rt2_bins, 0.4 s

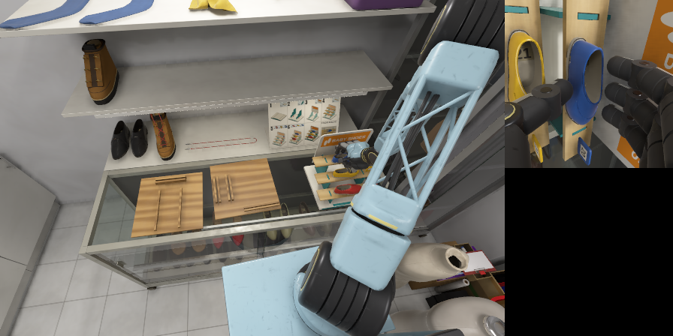R 606 -380 1114, 61 -3 -79, 79 0 61, 34, tips 0 -29 176, 30 27 178, 0 28 178, -30 27 178. Base. Head -12 53. Camera 12 188 1960, 59 -12 -80, -20 -98 0

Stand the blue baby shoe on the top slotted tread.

0 126 126 130 132 111 124 198 128 128 128 128 128 128 128 128 128 128 128 128 128 128 128 128 128
